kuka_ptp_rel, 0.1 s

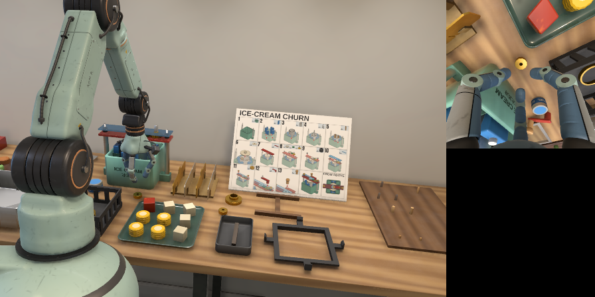R joints 12 25 117 3 30 -126, 403 -88 87, -1 0 -100, -38 93 0, 36, tips 0 -27 146, 23 13 147, -23 13 146. Torso joints 261. Base. Camera -745 -293 679, 92 -6 -39, -4 -100 5

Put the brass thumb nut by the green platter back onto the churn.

PTP_REL {A1 0.11, A2 0.44, A3 0.07, A4 0.24, A5 -0.39, A6 -0.98}
GRIP(37.7)
